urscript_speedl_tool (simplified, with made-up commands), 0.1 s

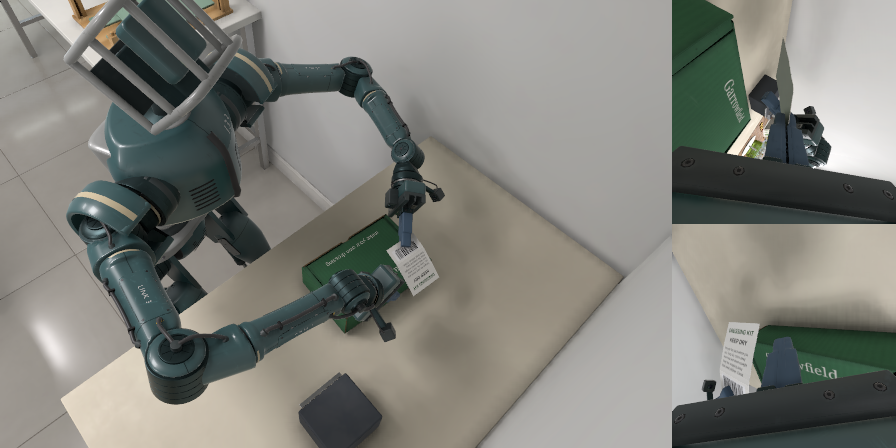R 145 937 472, 49 79 37, -63 62 -47, 0. L 172 888 571, -7 26 -96, 20 -94 -27, 0. Base. Camera 1046, 2 82 57, 100 -3 0

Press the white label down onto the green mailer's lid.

right: speedl(in_tool([0.000, 0.000, 0.000, 0.00, 0.00, 0.00]), a=5)
right: rq_move(255)
left: speedl(in_tool([0.000, 0.000, 0.000, 0.00, 0.00, 0.00]), a=5)
left: rq_move(255)
set_base([-0.019, 0.000, 0.00])
